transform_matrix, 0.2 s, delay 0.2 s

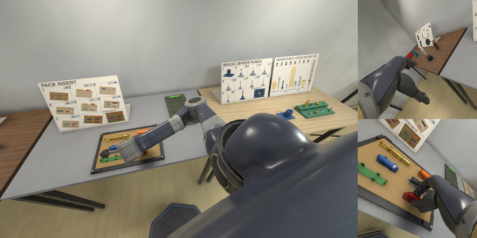R 453 -85 49, 0 0 -100, 89 -45 0, 11, tips 16 33 124, 22 59 126, 6 59 125, -10 43 56, -22 42 51. L 484 426 254, 33 18 -93, -82 -43 -37, 96, tips 15 12 123, 21 -106 124, 4 -106 125, -13 -107 122, -28 -104 102. Base. Head -40 48. Camera 94 -50 626, 51 -43 -74, -64 -77 0
right matrix: 0.451 0.892 -0.004 0.453 0.892 -0.451 0.001 -0.085 -0.001 -0.004 -1.000 0.049; gripper: 0.011; thumb: 0.016 0.033 0.124; index: 0.022 0.059 0.126; middle: 0.006 0.059 0.125; ring: -0.010 0.043 0.056; little: -0.022 0.042 0.051
left matrix: 0.469 -0.820 0.328 0.484 -0.883 -0.434 0.177 0.426 -0.003 -0.373 -0.928 0.254; gripper: 0.096; thumb: 0.015 0.012 0.123; index: 0.021 -0.106 0.124; middle: 0.004 -0.106 0.125; ring: -0.013 -0.107 0.122; little: -0.028 -0.104 0.102
base: 0.000 0.000 0.000
head: -0.697 0.837

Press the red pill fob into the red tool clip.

right matrix: 0.451 0.893 -0.004 0.453 0.893 -0.451 0.002 -0.084 0.000 -0.004 -1.000 0.037; gripper: 0.000; thumb: 0.018 0.058 0.114; index: 0.021 0.044 0.120; middle: 0.006 0.048 0.119; ring: -0.011 0.042 0.056; little: -0.021 0.041 0.051
